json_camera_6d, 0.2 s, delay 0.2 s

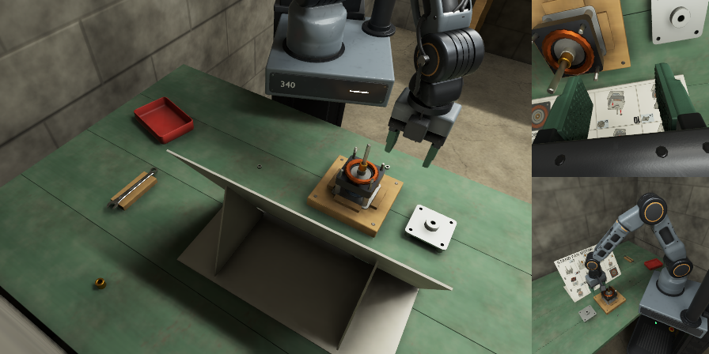R 265 -51 699, -1 68 74, 84 41 -36, 60. Base. Camera 1465, 1 -67 -74
{"arm": {"position": [0.265, -0.051, 0.699], "rotation": [0.547, -0.611, 0.572, 0.837, 0.409, -0.364], "gripper": 0.060}, "base": [0.000, 0.000, 0.000]}

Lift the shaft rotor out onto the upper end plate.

{"arm": {"position": [0.223, -0.095, 0.740], "rotation": [0.548, -0.613, 0.569, 0.836, 0.413, -0.360], "gripper": 0.060}, "base": [0.000, 0.000, 0.000]}
